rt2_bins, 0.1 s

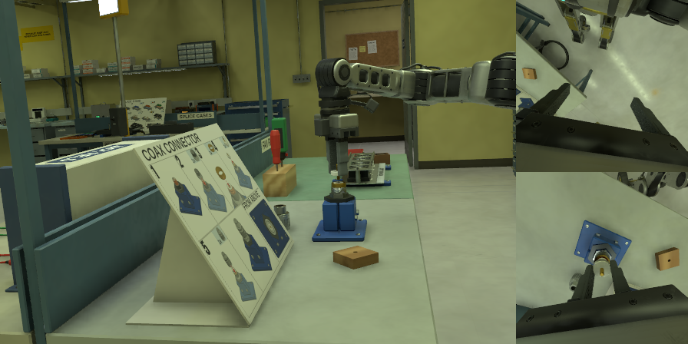R 311 -460 144, 0 0 -100, 0 100 0, 29. L 246 133 379, 0 0 -100, 0 100 0, 110. Camera 954 638 347, -38 -91 -15, -92 39 -7

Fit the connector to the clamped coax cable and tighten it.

0 128 128 127 128 128 128 214 128 128 128 128 128 128 0
